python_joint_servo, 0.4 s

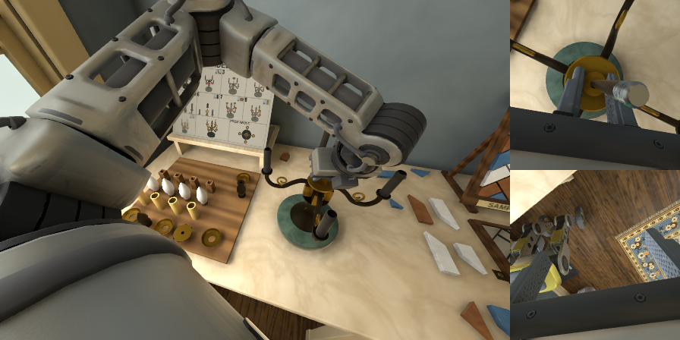R joints 24 115 14 110 129 -115 26, 250 -390 441, 0 0 -100, 0 -100 0, 110. L joints 113 18 -112 113 -99 86 128, 436 86 216, 42 29 -86, 57 -82 0, 25. Torso joints 474. Base. Head 36 44. Camera 106 49 511, 58 43 -69, 59 -80 0
right.servo_j([0.418, 2.012, 0.243, 1.915, 2.248, -2.010, 0.462])
right.gripper.move(0.110)
left.servo_j([1.980, 0.312, -1.960, 1.966, -1.735, 1.506, 2.230])
left.gripper.move(0.025)
torso.move(0.474)
base.move(0.000, 0.000, 0.000)
head.move(0.637, 0.762)

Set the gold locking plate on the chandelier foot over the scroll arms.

right.servo_j([0.417, 2.012, 0.243, 1.914, 2.248, -2.009, 0.461])
left.servo_j([1.979, 0.311, -1.962, 1.966, -1.736, 1.505, 2.231])
left.gripper.move(0.043)
